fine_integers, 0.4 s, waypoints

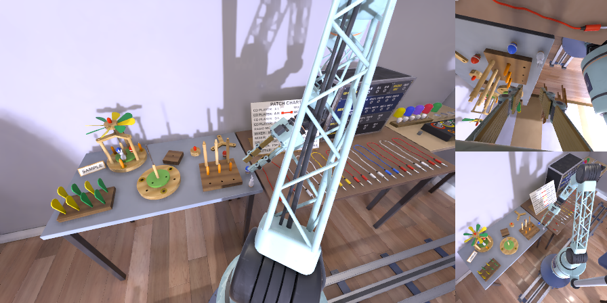R 315 -386 162, 45 63 -64, -83 56 -2, 50. Base. Camera 33 143 722, 48 -60 -64, -78 -62 0
31500,-38572,16158,-10895,20343,4862,4958,0,0,0

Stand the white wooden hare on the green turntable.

26908,-42200,8753,-10359,20735,4749,4960,-13,-5,-2
